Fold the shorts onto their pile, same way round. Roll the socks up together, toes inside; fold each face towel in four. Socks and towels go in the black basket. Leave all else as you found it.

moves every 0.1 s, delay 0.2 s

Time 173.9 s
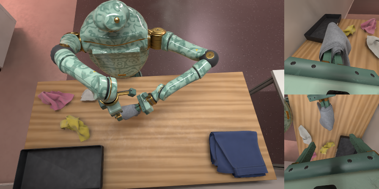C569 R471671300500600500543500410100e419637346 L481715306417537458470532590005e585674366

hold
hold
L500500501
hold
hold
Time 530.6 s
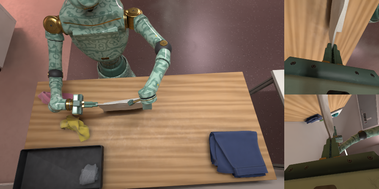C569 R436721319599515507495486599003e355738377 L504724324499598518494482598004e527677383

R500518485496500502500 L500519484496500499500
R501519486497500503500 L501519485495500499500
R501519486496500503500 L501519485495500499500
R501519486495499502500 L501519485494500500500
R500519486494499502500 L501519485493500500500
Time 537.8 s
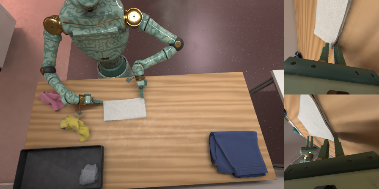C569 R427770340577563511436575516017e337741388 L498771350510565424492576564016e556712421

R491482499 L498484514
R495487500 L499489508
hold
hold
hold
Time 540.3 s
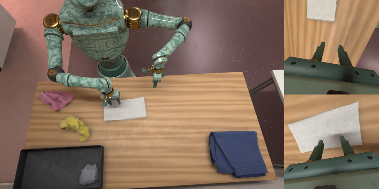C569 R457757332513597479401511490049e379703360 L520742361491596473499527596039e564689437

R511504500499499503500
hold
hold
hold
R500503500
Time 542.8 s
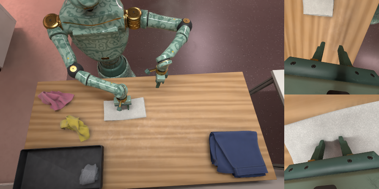C569 R469775328503597475401500488042e401708369 L523739360491598481501519598039e564689434

hold
hold
R499501500500500500493
hold
hold
hold
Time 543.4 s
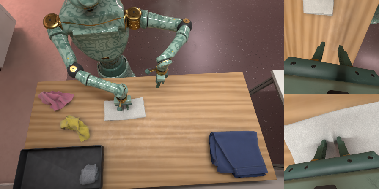C569 R469775328503597474401500488031e400708369 L523739360491598481501519598039e564689434

R500501501500500500495
hold
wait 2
R499501500501500500494
hold
hold
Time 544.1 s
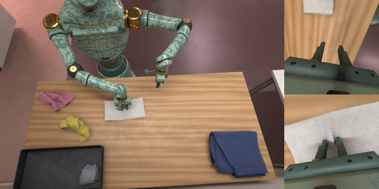C569 R469775328503597474401500488026e400708368 L523739360491598481501519598039e564689434

hold
R500501501500500500494
hold
hold
hold
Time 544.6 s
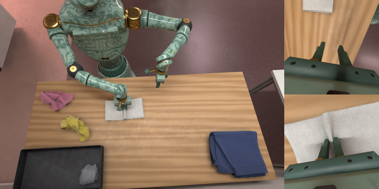C569 R469775329504597475401501488015e400708369 L523739360491598481501519598039e564689434

R500501500500500500495
hold
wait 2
R500501500500500500494
R500501500500500500494
hold
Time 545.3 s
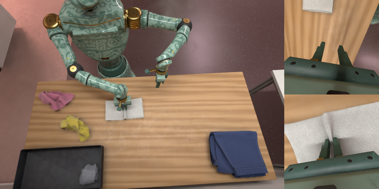C569 R469775328503597475401501488012e401708369 L523739360491598481501519598039e564689434

hold
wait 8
R500495500
R499489500
R499481501
R500476501 L500499501
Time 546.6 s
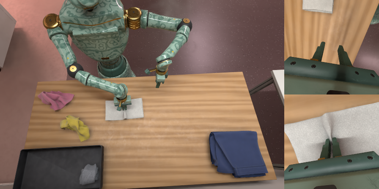C569 R469774328503597475401500488008e401708368 L523739360491598481501519598039e564689434

R500474500
R500475500
R500474500
R500474500
R499474501
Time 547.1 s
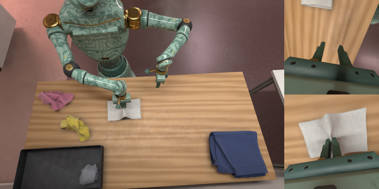C569 R469761328503597475401500488008e399701366 L524739360491598481501519598039e564689434

R499474501
R499474501
R499474501
R499474501
R498474501
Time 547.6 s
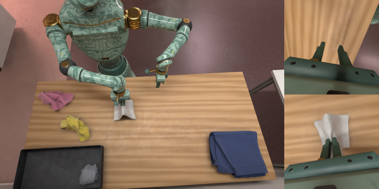C569 R469748329503597475401500488008e397692364 L524739360491598481501519598039e564689434

R498474501
R498474501e499488500
R498474502
R498476502
R498480501
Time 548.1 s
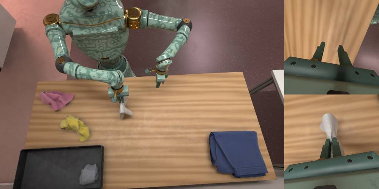C569 R468734329504597475401501488008e396684364 L524739360491598481501519598039e564689434

R499486501
R499493501
hold
hold
hold
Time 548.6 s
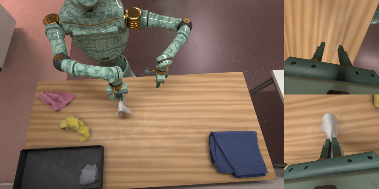C569 R467726329503597475401500488008e396679364 L524739360491598481501519598039e564689434

R500499500
hold
hold
hold
hold
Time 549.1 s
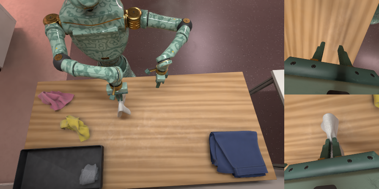C569 R467726329503597475401500488008e396679364 L524739360491598481501519598039e564689434

hold
hold
hold
hold
hold
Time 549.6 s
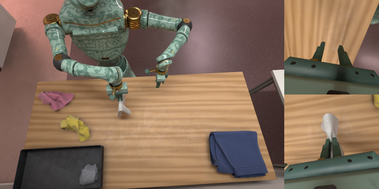C569 R467726329503597475401500488008e396679364 L524739360491598481501519598039e564689434

hold
hold
hold
hold
hold
hold
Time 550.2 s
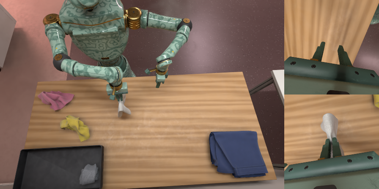C569 R467726329503597475401500488008e396679364 L524739360491598481501519598039e564689434

hold
L498499499500500504500
L495498498500499508503
L493497497499498512500
L492496496499497516500
L491496496499497517500
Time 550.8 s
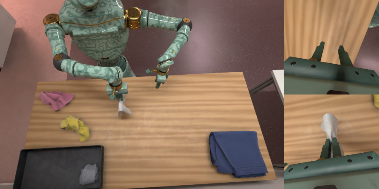C569 R467726329503597475401500488008e396679364 L523739360485597482500519598042e564689435

L491495495499497517500
L491495495499497517500
L491495496499497518500
L491494496498497518500
L492494495498497517500
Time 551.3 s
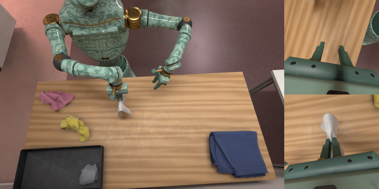C569 R467726329503597475401500488008e396679364 L518737357456587479488518598042e564689438

L492494495499497517500
L492494495499497517500
L492494495499497517500
L492494495499497517503
L492494495499497517500
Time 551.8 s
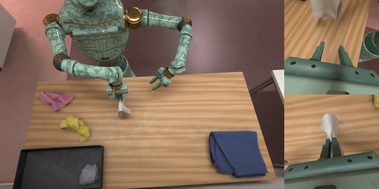C569 R467726329503597475401500488008e396679364 L513734355434570474478515597042e565691440

L493494496499497517500
L493494496499498513500e499511499
L495495497499499509500e499516502
L496497498499499507500e498520502
L497497498499499507500e497521502
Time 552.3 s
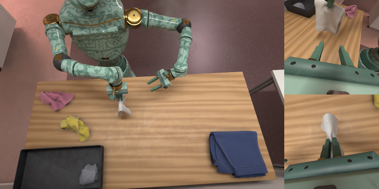C569 R467726329503597475401500488008e396679364 L510731352418548470470508595045e564694440

L497497498500498509500e496523503
L495495497500498512500e493532502
L494494496499498514500e491536502
L495495497499498513500e491531502
L497496498499498509500e493521502
